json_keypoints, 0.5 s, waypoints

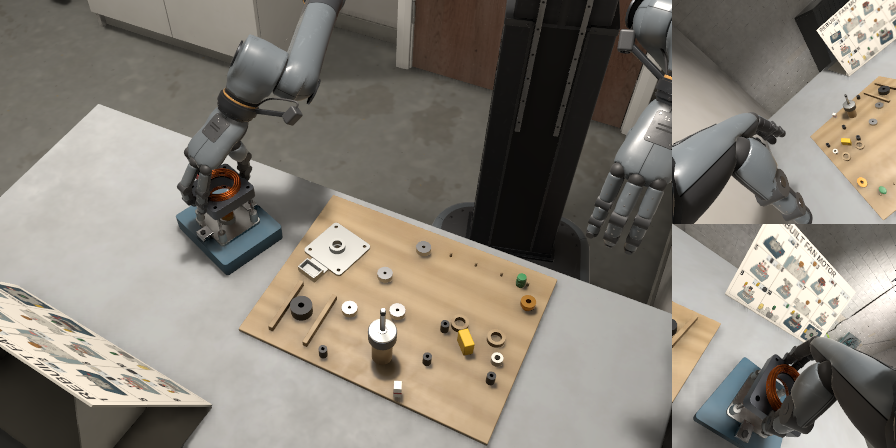R 426 -525 119, -2 -5 -100, 80 -59 1, 78, tips 17 1 124, 28 96 126, 6 95 125, -14 43 57. L 523 60 316, 0 0 -100, -93 36 0, 96, tips 17 13 122, 29 -106 123, 6 -107 125, -18 -107 121. Base. Camera 1204 -129 1038, -62 -16 -77, -22 98 -3
{"right": {"points": [429.2, -519.2, 238.7, 386.9, -495.6, 118.5, 465.7, -553.8, 119.3], "thumb": [16.8, 1.2, 123.9], "index": [28.0, 96.0, 126.2], "middle": [5.6, 95.3, 124.9], "ring": [-13.6, 43.0, 56.6]}, "left": {"points": [522.6, 60.1, 436.0, 468.6, 81.3, 316.0, 576.6, 39.0, 316.0], "thumb": [16.9, 12.6, 122.0], "index": [29.1, -106.0, 123.5], "middle": [5.6, -106.9, 124.6], "ring": [-18.0, -107.0, 121.0]}, "base": [0.0, 0.0, 0.000]}

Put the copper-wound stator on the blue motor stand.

{"right": {"points": [428.6, -520.8, 228.8, 393.0, -500.2, 108.7, 459.5, -549.2, 109.0], "thumb": [19.3, 41.0, 119.9], "index": [27.1, 80.6, 127.7], "middle": [5.6, 72.8, 121.5], "ring": [-13.4, 42.6, 56.5]}, "left": {"points": [521.6, 60.8, 436.6, 467.8, 81.7, 316.5, 575.9, 39.5, 316.7]}, "base": [0.3, 0.0, 0.000]}
